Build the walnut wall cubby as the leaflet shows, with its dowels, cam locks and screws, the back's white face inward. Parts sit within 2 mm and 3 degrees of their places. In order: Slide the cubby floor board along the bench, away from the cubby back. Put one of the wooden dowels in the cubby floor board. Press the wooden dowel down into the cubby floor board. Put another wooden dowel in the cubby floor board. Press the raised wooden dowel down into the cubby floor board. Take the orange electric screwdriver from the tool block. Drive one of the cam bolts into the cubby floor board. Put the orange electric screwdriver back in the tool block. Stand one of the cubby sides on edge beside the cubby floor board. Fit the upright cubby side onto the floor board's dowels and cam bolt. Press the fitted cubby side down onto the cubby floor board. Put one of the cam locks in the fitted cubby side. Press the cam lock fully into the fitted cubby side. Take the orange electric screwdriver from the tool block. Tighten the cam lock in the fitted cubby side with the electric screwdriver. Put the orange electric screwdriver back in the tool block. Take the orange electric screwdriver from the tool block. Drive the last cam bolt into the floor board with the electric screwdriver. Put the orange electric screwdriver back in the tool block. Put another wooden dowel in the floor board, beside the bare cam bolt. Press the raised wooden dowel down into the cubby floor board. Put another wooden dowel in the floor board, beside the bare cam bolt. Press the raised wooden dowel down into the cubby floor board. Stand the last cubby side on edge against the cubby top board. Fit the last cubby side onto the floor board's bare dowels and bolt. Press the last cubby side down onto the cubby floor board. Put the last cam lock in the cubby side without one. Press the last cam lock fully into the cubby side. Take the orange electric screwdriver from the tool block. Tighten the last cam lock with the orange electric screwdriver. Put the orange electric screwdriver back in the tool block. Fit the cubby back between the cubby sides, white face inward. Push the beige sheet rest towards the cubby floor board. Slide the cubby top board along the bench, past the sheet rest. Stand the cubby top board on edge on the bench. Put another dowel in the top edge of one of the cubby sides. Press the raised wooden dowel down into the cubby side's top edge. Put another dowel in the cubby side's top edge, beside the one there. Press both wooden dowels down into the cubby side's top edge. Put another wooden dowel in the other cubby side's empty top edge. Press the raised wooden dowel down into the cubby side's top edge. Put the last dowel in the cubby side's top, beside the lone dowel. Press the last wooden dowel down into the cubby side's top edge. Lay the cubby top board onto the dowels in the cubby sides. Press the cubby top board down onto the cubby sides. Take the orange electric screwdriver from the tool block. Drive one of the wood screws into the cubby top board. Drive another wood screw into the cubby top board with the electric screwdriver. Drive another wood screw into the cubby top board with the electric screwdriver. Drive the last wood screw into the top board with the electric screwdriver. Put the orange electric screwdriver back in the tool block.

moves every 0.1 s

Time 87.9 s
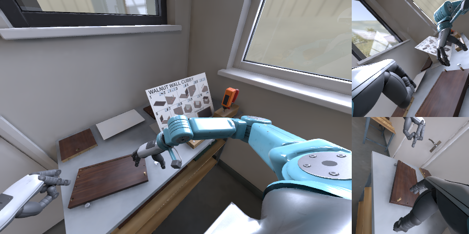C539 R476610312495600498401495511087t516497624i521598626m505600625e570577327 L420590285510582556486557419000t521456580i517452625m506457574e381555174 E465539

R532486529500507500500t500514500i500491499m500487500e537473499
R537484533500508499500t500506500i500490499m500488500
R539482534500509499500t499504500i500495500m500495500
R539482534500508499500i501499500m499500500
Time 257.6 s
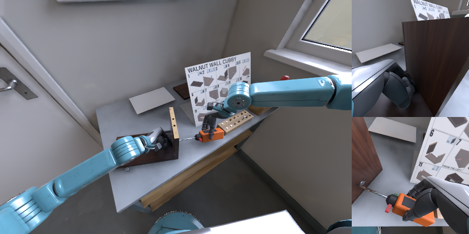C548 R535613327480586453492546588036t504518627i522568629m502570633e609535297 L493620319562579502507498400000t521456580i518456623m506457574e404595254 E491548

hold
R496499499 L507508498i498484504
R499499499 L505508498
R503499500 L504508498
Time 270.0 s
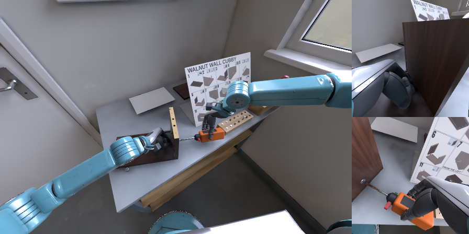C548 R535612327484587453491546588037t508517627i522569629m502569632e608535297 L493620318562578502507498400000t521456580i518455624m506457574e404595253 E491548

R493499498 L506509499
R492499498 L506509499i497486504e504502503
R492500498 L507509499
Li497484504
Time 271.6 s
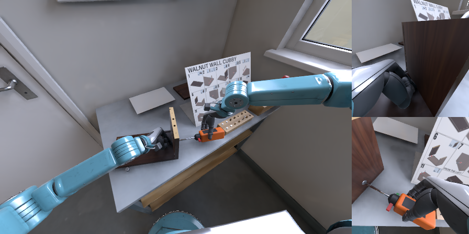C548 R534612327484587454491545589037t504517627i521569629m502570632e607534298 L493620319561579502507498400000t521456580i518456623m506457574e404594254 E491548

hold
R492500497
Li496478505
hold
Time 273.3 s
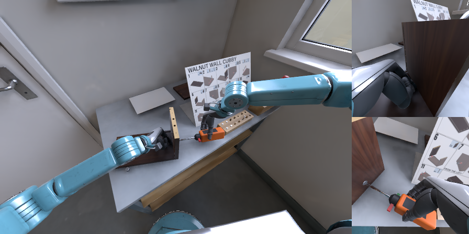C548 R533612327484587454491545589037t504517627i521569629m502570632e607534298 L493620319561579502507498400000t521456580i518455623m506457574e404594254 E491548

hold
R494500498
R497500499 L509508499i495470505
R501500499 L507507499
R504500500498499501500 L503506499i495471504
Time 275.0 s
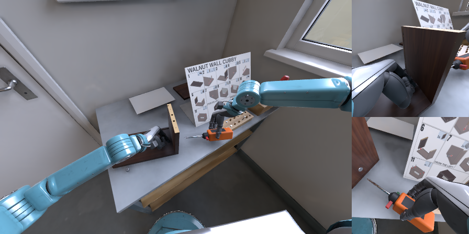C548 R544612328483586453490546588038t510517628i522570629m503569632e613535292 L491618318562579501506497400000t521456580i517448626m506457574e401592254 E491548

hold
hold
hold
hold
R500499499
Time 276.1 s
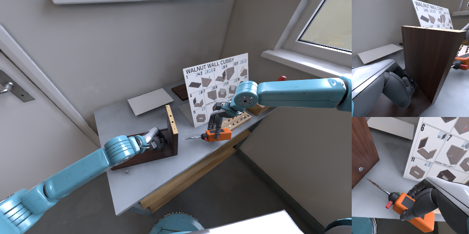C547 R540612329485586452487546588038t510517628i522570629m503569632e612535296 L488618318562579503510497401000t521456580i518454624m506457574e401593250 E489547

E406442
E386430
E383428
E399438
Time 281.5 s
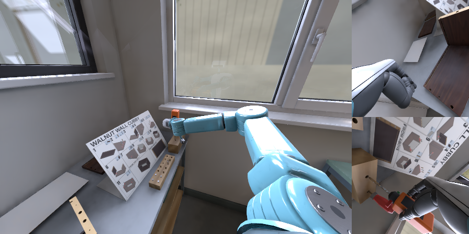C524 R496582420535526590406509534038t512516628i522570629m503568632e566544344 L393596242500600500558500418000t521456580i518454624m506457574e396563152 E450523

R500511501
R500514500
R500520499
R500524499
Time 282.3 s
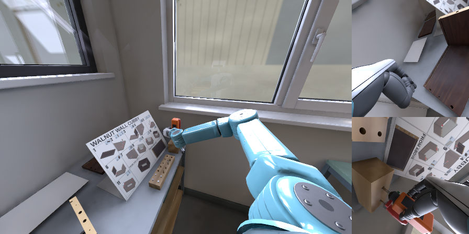C524 R496598421535525590406510534038t512516628i522570629m503568632e562548345 L393596243500600500558500418000t521456580i518454624m506457574e395563152 E450523

hold
R500501499
hold
hold
Rt501514499i499492499m500491498
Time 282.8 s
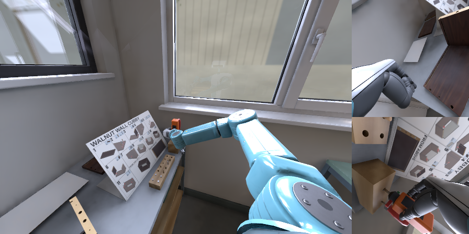C524 R496599420535525590406510533038t512516628i522570629m503568632e561549345 L393596243500600500558500418000t521456580i518454624m506457574e395563152 E450523

Rt500505500i500497500m500497499
Rt500499500i500501500m500501500
Rt500499500
Rt500498500i500502499m500502499
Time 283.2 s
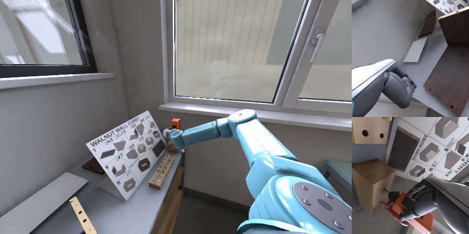C524 R496599420535525590406510533041t512514628i522572629m503570633e561549345 L393596243500600500558500418000t521456580i518454624m506457574e395563152 E450523

Rt500498500i500502499m501502499
Rt500493500i499504499m501504498
Rt501485498i499504498m501503496
Rt502482497i499506498m500504496
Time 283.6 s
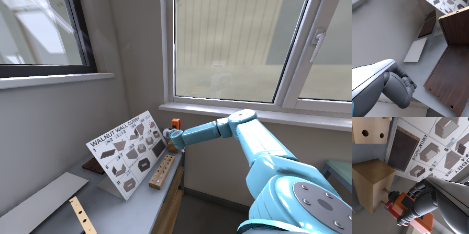C524 R496599420535525590406510534052t513507627i522575627m504573630e561549345 L393596243500600500558500418000t521456580i518454624m506457574e395563152 E450523

Rt502484497i499508498m500506496
Rt502490498i500510499m500510498
Rm500510498
Rt500499500
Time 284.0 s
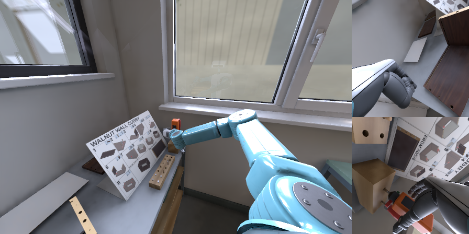C524 R496599420535525590406510533078t515491624i521585626m504584626e561549345 L393596243500600500558500418000t521456580i518454624m506457574e395563152 E450523

Rt500501500
Rt500503500
Rt500504500i500499500
Rt500504500
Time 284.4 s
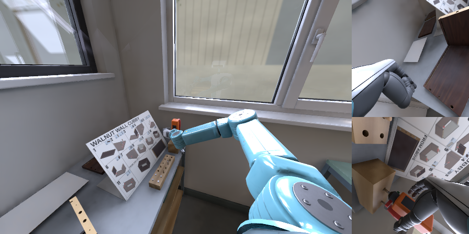C524 R496599420535525590406510533075t515496624i521585626m504586625e561549345 L393596243500600500558500418000t521456580i518454624m506457574e395563152 E450523

Rt500503500
Rt500504500
Rt500504500
Rt500504500
Rt500504500
Rt500504500
Rt500505500
Rt500505500
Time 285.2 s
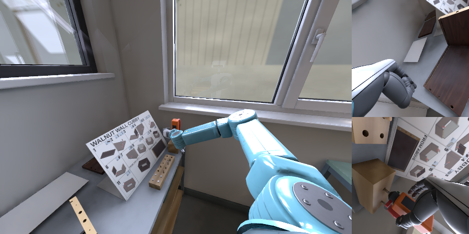C524 R496599420535525590406510533066t515504624i521585626m504586625e561549345 L393596243500600500558500418000t521456580i518454624m506457574e395563152 E450523

hold
hold
hold
R496497491
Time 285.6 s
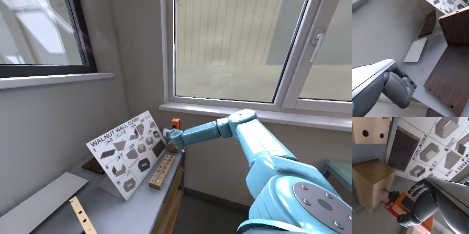C524 R496599420535525590406510534063t515508624i521585626m504586625e561549345 L393596243500600500558500418000t521456580i518454624m506457574e395563152 E450523

R492494480
R488488471499501501500
R487482469498503503500
R491473480497507507500
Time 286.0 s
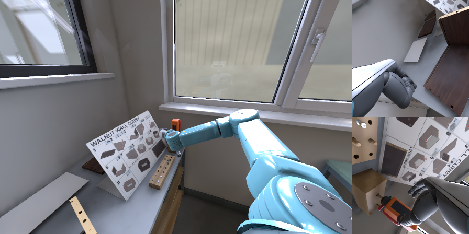C524 R492594410536527589407509535063t515508624i521585626m504586625e562548345 L393596243500600500558500418000t521456580i518454624m506457574e395563152 E450523

R497467496496512511500
R501464505495514513500
R501465507494514513500
R501465507495513513500e493486501
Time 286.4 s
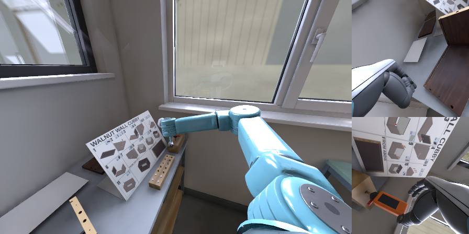C524 R491579410546542578415495553063t515508624i521585626m504586625e560544345 L393596243500600500558500418000t521456580i518454624m506457574e395563152 E450523

R501467507495513513500
R502475507495514514500
R502484507495514513500
R502492507495513513500
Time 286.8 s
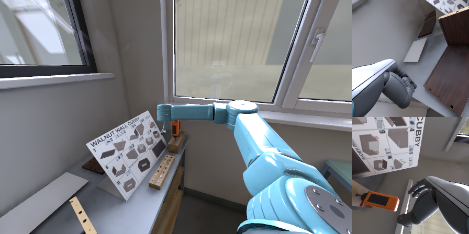C524 R492570412551557564430484569063t515508624i521585626m504586625e556540346 L393597243500600500558500418000t521456580i518454624m506457574e395563152 E450523

R502496507495513513500
R502498507495513513500
R503499507495513513500 L499500500
R503499507494513514500
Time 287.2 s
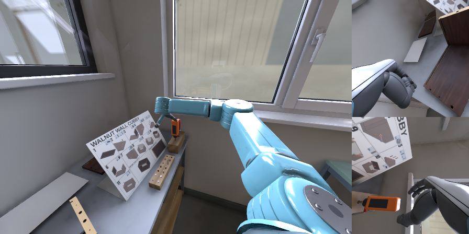C524 R493570415549572549448479583063t515508624i521585626m504586625e552539347 L393597243500600500558500418000t521456580i518454624m506457574e396563152 E450523

R503499507494514514500 L500500500
R503498507495514513500
R503498507495513513500
R503499507495513513500
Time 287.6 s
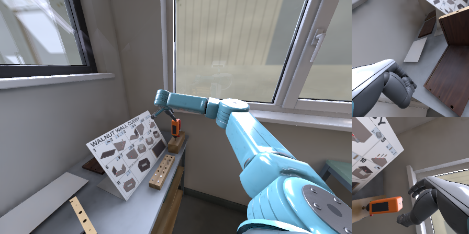C524 R495570417542584533470478593063t515508624i521585626m504586625e549539347 L393597243500600500558500418000t521456580i518454624m506457574e395563152 E450523

R503499507495513513500e493496500
R504499507495513513500e493494500
R504498507495513513500e493496500
R504498507495513513500
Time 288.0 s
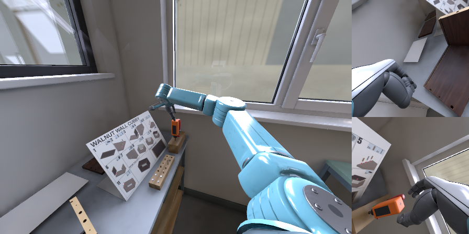C524 R495570419530593519493482598063t515508624i521585626m504586625e545537347 L393597243500600500558500418000t521456580i518454624m506457574e395564152 E450523

R504500507495514513500
R504501507495514513500
R504500506495513513500
R505500506495513513500
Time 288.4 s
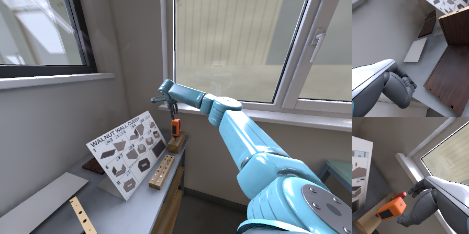C524 R497570422514599507515491598063t515508624i521585626m504586625e542537347 L393597243500600500558500418000t521456580i518454624m506457574e395564152 E450523

R504500506495513513500
R503503505496510511500
R502506504497507508500
R502508503498504504500
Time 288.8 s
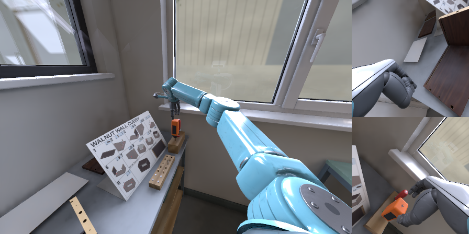C524 R497572423500600500529500596063t515508624i521585626m504586625e540538347 L393597243500600500558500418000t521456580i518454624m506457574e395564152 E450523

R500508501
R500505500
hold
hold
hold
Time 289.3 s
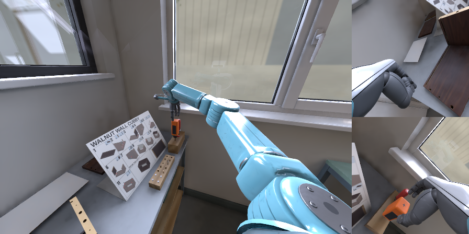C524 R497573423500600500529500596063t515508624i521585626m504586625e540538347 L393597243500600500558500418000t521456580i518454624m506457574e395564152 E450523

hold
R500507501500501500500
R501515502499502500500
R501521501
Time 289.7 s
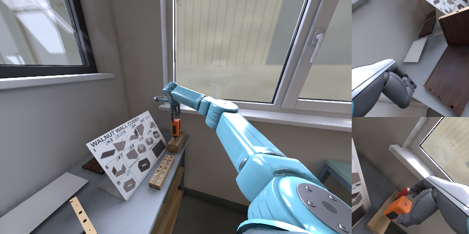C524 R497578424500600499531501595063t515508624i521585626m504586625e540540348 L393597243500600500558500418000t521456580i518454624m506457574e395564152 E450523

R500523500
R500524500
R500525500
R499525500
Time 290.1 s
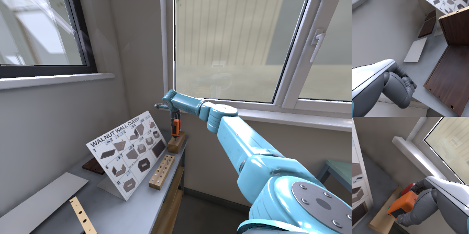C524 R497588424500600499531501595063t515508624i521585626m504586625e541544348 L393597243500600500558500418000t521456580i518454624m506457574e395564152 E450523

R499524499
R500521499
R500516500e502503500
R500509500
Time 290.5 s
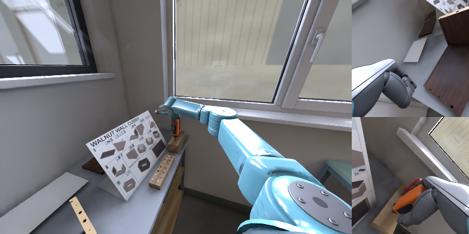C524 R497595424500600499531501595063t515508624i521585626m504586625e542547348 L393596243500600500558500418000t521456580i518454624m506457574e395563152 E450523

hold
hold
hold
Rt500502500i500498500m500497500
Rt500505500i500495500m500495500
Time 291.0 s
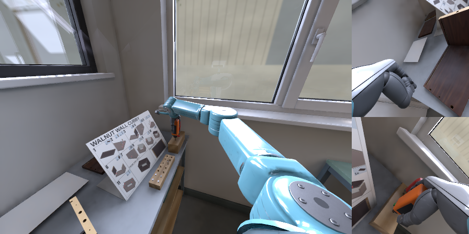C524 R497596423500600499531501595062t515508624i521585626m504585625e542546348 L393596243500600500558500418000t521456580i518454624m506457574e395563152 E450523

Rm500495500
Rt500504500i500495500m500495500
Rt500504500i500495500m500495500
Rt500504500i500495500m500495500
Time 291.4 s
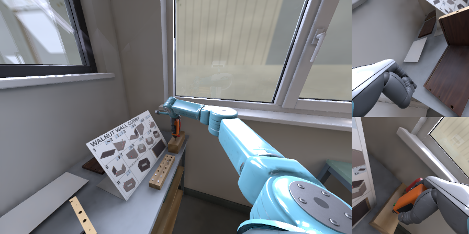C524 R497596423500600499531501595050t516513624i521578626m504579625e542546348 L393596243500600500558500418000t521456580i518454624m506457574e395563152 E450523

Rt499504500i500495500m500495500
Rt499504500i500494500m500495500
Rt500504500i500494500m500495500
Rt500504500i500497500m500495500
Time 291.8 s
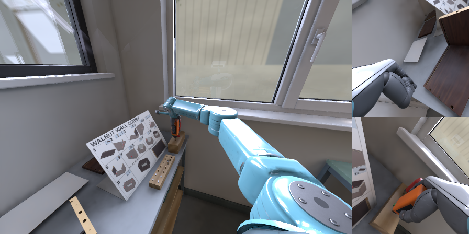C524 R497596423500600499531501595040t515517625i521572626m504572625e542546348 L393596243500600500558500418000t521456580i518454624m506457574e395563152 E450523

Rt501508499i500494499m500498500
Rt502528492i499481494m500492497
Rt505545482i499470488m501485494
Rt506548478i499467486m501483493
R500500500t506549477i498465485m501481493
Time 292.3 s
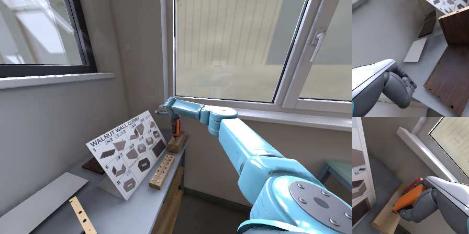C524 R497596423500600499531501595035t515521624i521571625m504571625e542546348 L393596243500600500558500418000t521456580i518454624m506457574e395563152 E450523

hold
hold
hold
hold
